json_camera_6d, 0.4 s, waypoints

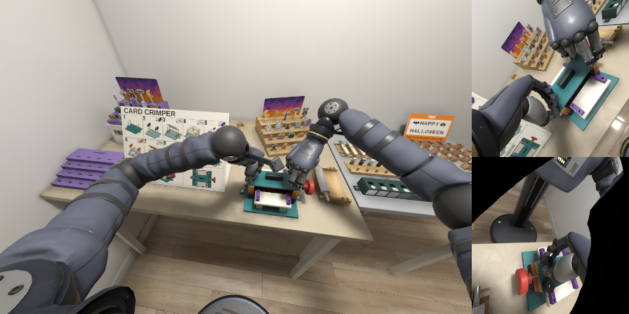R 202 77 501, 0 75 67, -72 46 -52, 17, tips 15 31 123, 24 63 125, 6 63 124, -10 43 56, -22 42 51. L 54 62 516, 0 74 67, -53 57 -63, 17, tips 16 -31 124, 24 -63 125, 6 -62 124, -10 -43 56, -22 -41 51. Base. Camera 521, 0 -74 -67
{"right": {"position": [0.202, 0.077, 0.501], "rotation": [0.696, 0.478, -0.536, -0.718, 0.464, -0.519], "gripper": 0.017, "thumb": [0.015, 0.031, 0.123], "index": [0.024, 0.063, 0.125], "middle": [0.006, 0.063, 0.124], "ring": [-0.010, 0.043, 0.056], "little": [-0.022, 0.042, 0.051]}, "left": {"position": [0.054, 0.062, 0.516], "rotation": [0.848, 0.355, -0.394, -0.530, 0.570, -0.628], "gripper": 0.017, "thumb": [0.016, -0.031, 0.124], "index": [0.024, -0.063, 0.125], "middle": [0.006, -0.062, 0.124], "ring": [-0.010, -0.043, 0.056], "little": [-0.022, -0.041, 0.051]}, "base": [0.000, 0.000, 0.000]}

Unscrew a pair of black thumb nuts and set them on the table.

{"right": {"position": [0.241, 0.073, 0.480], "rotation": [0.449, 0.595, -0.666, -0.894, 0.299, -0.335], "gripper": 0.003, "thumb": [0.016, 0.044, 0.119], "index": [0.023, 0.056, 0.122], "middle": [0.006, 0.058, 0.122], "ring": [-0.010, 0.044, 0.056], "little": [-0.022, 0.042, 0.051]}, "left": {"position": [0.027, 0.056, 0.500], "rotation": [0.598, 0.525, -0.605, -0.801, 0.399, -0.446], "gripper": 0.002, "thumb": [0.018, -0.050, 0.118], "index": [0.022, -0.054, 0.122], "middle": [0.006, -0.054, 0.121], "ring": [-0.011, -0.043, 0.056], "little": [-0.021, -0.040, 0.052]}, "base": [0.000, 0.000, 0.000]}
